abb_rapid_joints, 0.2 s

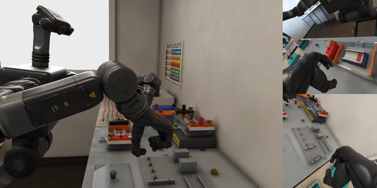R joints 99 93 -76 107 104 -70 -14, 415 -428 194, 0 0 -100, 87 50 0, 10, tips 18 29 106, 18 65 108, 6 44 74, -10 40 66, -21 39 60. L joints 85 34 -72 86 116 -90 -74, 457 95 104, 1 -2 -100, 60 80 -1, 38, tips 15 -20 124, 24 -73 125, 7 -74 126, -10 -40 66, -22 -39 59. Torso joints 221. Base. Camera 326 -903 442, 13 97 -19, 99 -13 3
T_ROB_R: MoveAbsJ [99.3,92.5,-75.5,107.5,104.3,-70.4,-14.4], vmax, fine, tool0;
T_ROB_R: g_MoveTo 10.5;
T_ROB_R: Set_thumb [17.9,28.8,106.0];
T_ROB_R: Set_index [17.5,64.8,107.7];
T_ROB_R: Set_middle [6.1,43.7,73.9];
T_ROB_R: Set_ring [-9.8,40.0,65.8];
T_ROB_R: Set_little [-21.4,39.4,59.8];
T_ROB_L: MoveAbsJ [84.7,33.5,-71.6,85.5,115.6,-90.3,-73.8], vmax, fine, tool0;
T_ROB_L: g_MoveTo 37.7;
T_ROB_L: Set_thumb [15.0,-20.4,124.0];
T_ROB_L: Set_index [24.2,-72.6,124.8];
T_ROB_L: Set_middle [6.6,-73.6,125.5];
T_ROB_L: Set_ring [-9.7,-40.1,65.8];
T_ROB_L: Set_little [-21.7,-39.0,59.3];
Set_torso [221.0];
Set_base [0.0,0.0,0.0];

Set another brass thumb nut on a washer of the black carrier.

T_ROB_R: MoveAbsJ [99.2,92.5,-75.6,107.5,104.3,-70.4,-14.4], vmax, fine, tool0;
T_ROB_R: g_MoveTo 10.4;
T_ROB_R: Set_thumb [17.9,28.2,106.8];
T_ROB_R: Set_index [17.5,64.2,107.6];
T_ROB_R: Set_middle [6.5,43.9,74.5];
T_ROB_R: Set_ring [-9.8,40.2,65.8];
T_ROB_R: Set_little [-20.9,39.4,59.1];
T_ROB_L: MoveAbsJ [85.1,33.7,-70.8,75.4,113.9,-91.4,-76.7], vmax, fine, tool0;
T_ROB_L: g_MoveTo 37.4;
T_ROB_L: Set_thumb [15.0,-19.7,123.9];
T_ROB_L: Set_index [24.2,-72.7,124.8];
T_ROB_L: Set_ring [-9.7,-40.0,65.0];
T_ROB_L: Set_little [-21.6,-38.9,59.3];
Set_base [-0.1,0.2,0.0];
